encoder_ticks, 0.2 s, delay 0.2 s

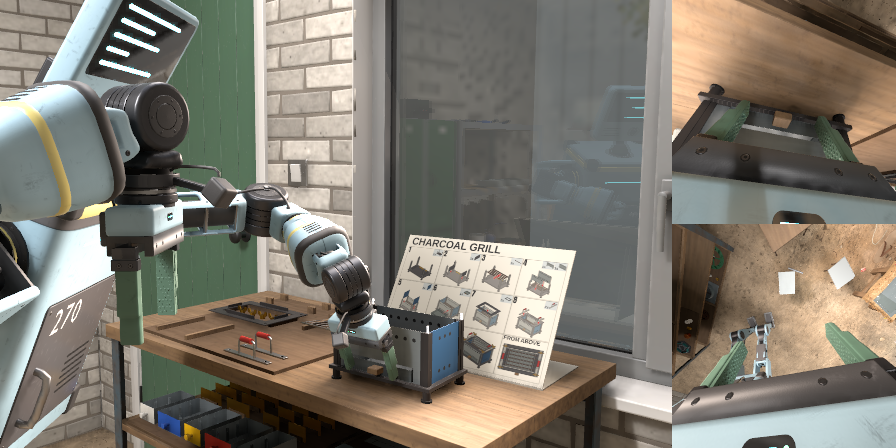R joints 148 75 -94 127 -64 108 -124, 330 -340 305, 1 0 -100, 0 -100 0, 110. L joints 116 34 -113 93 70 -80 119, 570 262 53, 23 34 -91, -82 57 1, 92. Torso joints 445. Base. Camera 552 -1032 482, -4 99 -11, 100 4 0
3733,2900,974,3499,1322,3273,640,110,3372,2439,763,3105,2848,1134,3397,92,445,0,0,2048

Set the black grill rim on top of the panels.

3734,2901,974,3499,1323,3273,641,110,3408,2451,786,3150,2872,1088,3401,92,445,0,0,2048
